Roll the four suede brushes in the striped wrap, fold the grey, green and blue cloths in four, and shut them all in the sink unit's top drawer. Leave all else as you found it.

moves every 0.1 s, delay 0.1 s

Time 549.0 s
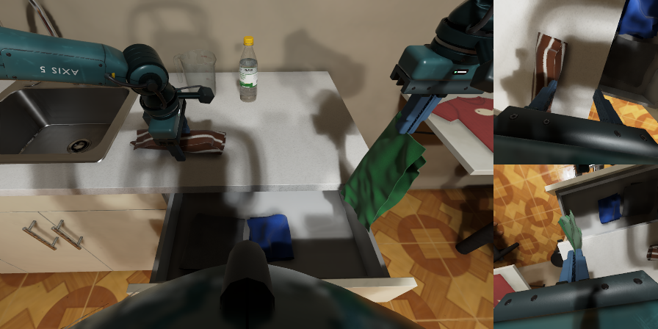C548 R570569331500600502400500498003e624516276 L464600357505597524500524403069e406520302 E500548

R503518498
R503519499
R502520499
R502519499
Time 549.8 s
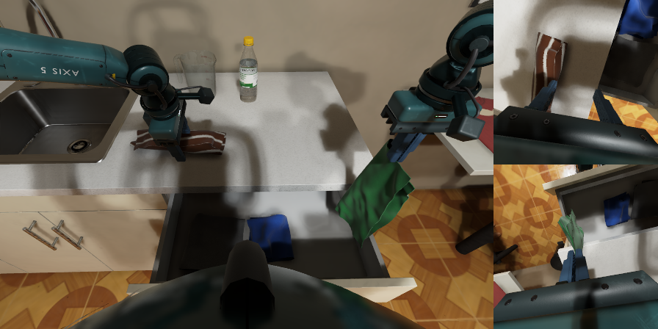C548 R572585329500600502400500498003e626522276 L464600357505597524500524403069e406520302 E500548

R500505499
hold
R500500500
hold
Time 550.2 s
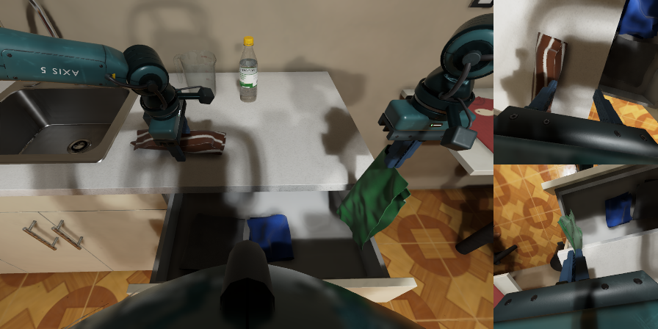C548 R572587329500600502400500498003e627523276 L464600357505597524500524403069e406520302 E500548

hold
hold
hold
hold
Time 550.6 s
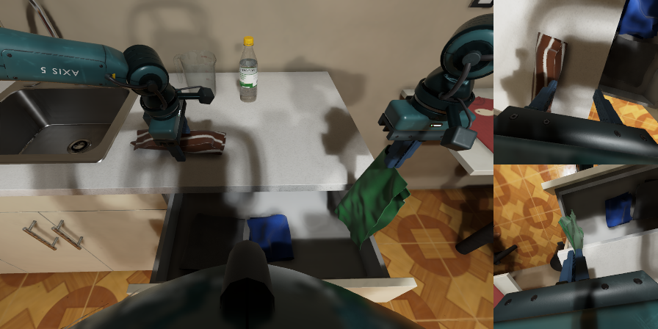C548 R573587329500600502400500498003e626523276 L464600357505597524500524403069e406520302 E500548

hold
hold
hold
hold
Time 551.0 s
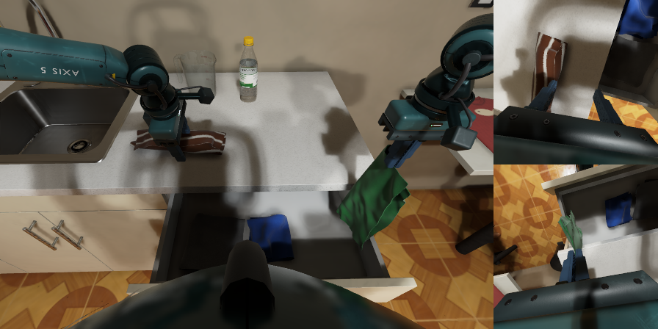C548 R573587329500600502400500498003e626523276 L464600357505597524500524403069e406520302 E500548

hold
hold
hold
hold
R501505500e499498500
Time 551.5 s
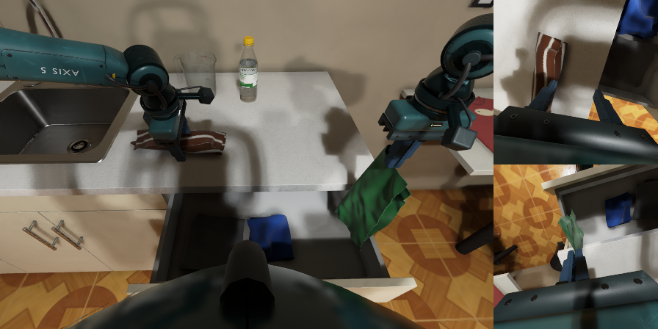C548 R573587329500600502400500498003e626523276 L464600357505597524500524403069e406520302 E500548

R502510501
R502514501 L500500500
R502517501
R502519500
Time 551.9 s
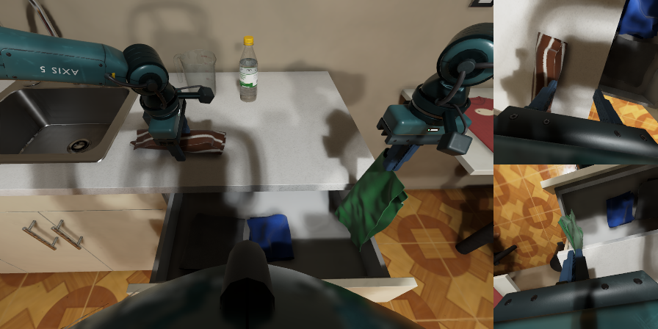C548 R573591329500600502400500498003e626523277 L464600357505597524500524403069e406520302 E500548

R502519501
R500518501
R498517501
R493516500500500499500
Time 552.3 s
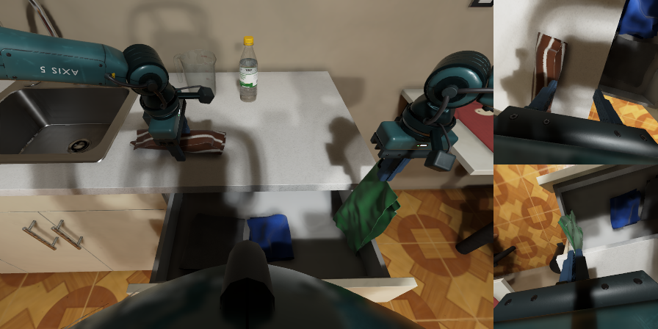C548 R573601330500600502400500498003e626526278 L464600357505597524500524403069e406520302 E500548

R489517500500500497500
R486516501500500497500
R483516501500500497500e486497519
R482516500500500497500
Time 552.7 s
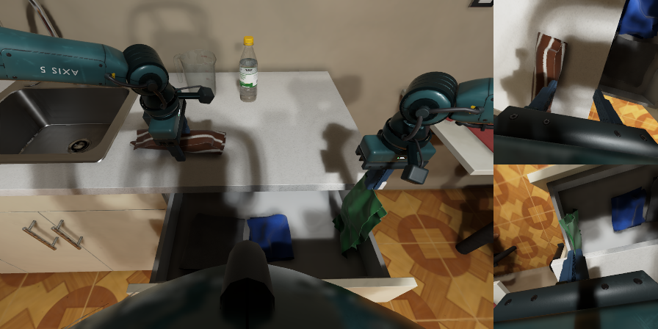C548 R567608330504600502400504498003e621526286 L464600357505597524500524403069e406520302 E500548

R482515500500500497500
R484514500500500498500
R484513500500500498500
R483512501500500498500
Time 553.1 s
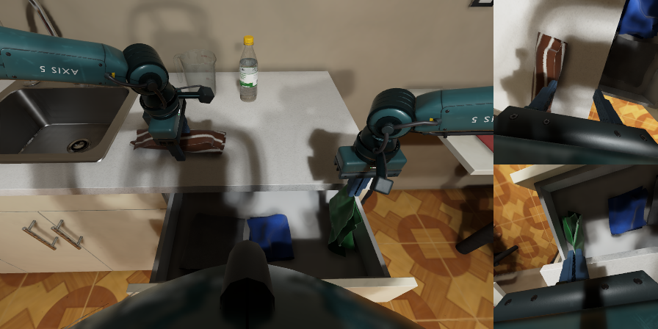C548 R561614330508600502400508498003e614527294 L464600357505597524500524403069e406520302 E500548

R482513501500500498500
R483512501500500498500
R483512500500500498500
R482511500501500498500
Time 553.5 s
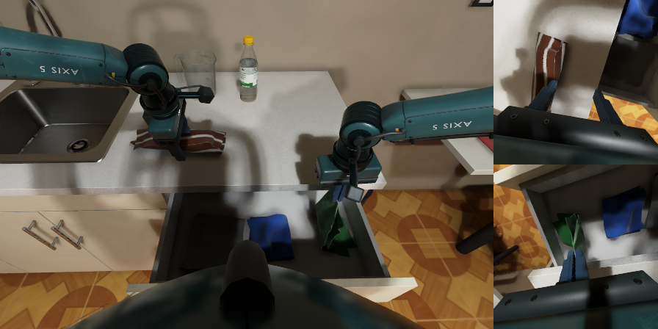C548 R553619330511599502401511498003e606530301 L464600357505597524500524403069e406520302 E500548

R482511500501500498500
R482510500
R483509501500500499500
R482508501500500499500
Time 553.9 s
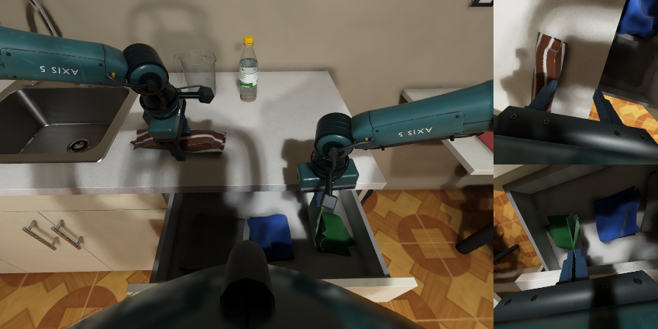C548 R545624330514599502401514498003e598532307 L464600357505597524500524403069e406520302 E500548

R481508500500500499500
R481508500500500498500
R482508500e478505510
R483507501500500499500e481504508
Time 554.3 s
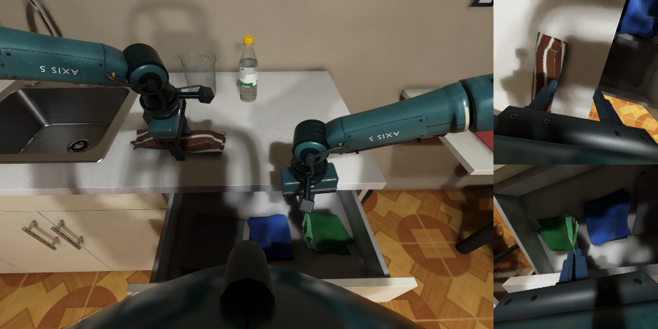C548 R537628330516599502401516498003e589535311 L464600357505597524500524403069e406520302 E500548

R485507501e484504506
R487506500
R490503500500500499500
hold
